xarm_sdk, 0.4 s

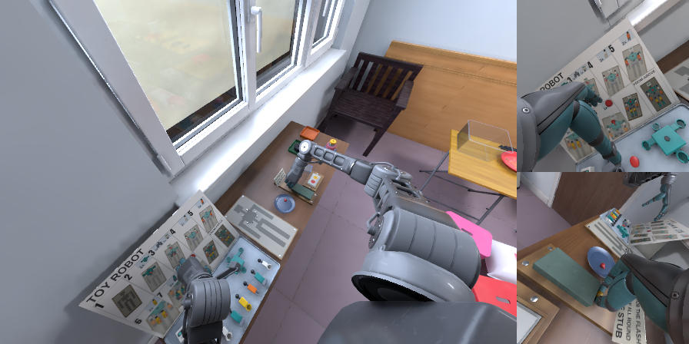R 340 -565 30, 13 1 -99, -3 100 0, 2, tips 13 34 124, 16 57 125, 7 45 63, -10 43 56. L 389 -17 179, 0 0 -100, -100 0 0, 96, tips 15 12 123, 21 -106 124, 4 -106 125, -13 -107 122. Base. Camera 202 -60 812, 34 -49 -80, -82 -57 0
right.set_servo_cartesian([340.3, -564.7, 30.2, 179.8, 7.4, -178.5])
right.set_gripper_position(19)
right.move_thumb(13.3, 34.2, 124.2)
right.move_index(15.9, 57.4, 125.1)
right.move_middle(7.0, 45.3, 62.5)
right.move_ring(-9.9, 43.3, 55.9)
left.set_servo_cartesian([389.4, -16.7, 179.2, 180.0, 0.0, -90.0])
left.set_gripper_position(850)
left.move_thumb(15.0, 12.0, 123.1)
left.move_index(21.1, -105.6, 124.2)
left.move_middle(4.0, -106.2, 125.3)
left.move_ring(-12.6, -106.9, 121.5)
base.move(0.0, 0.0, 0.0)

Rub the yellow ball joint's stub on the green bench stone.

right.set_servo_cartesian([338.5, -575.8, 29.8, 179.2, 9.0, -181.7])
right.set_gripper_position(0)
right.move_thumb(18.3, 45.2, 121.3)
right.move_index(17.5, 48.0, 121.8)
right.move_middle(6.9, 44.9, 63.0)
right.move_ring(-9.9, 43.2, 56.2)
left.set_servo_cartesian([388.7, -16.9, 179.3, 179.9, 0.0, -90.0])
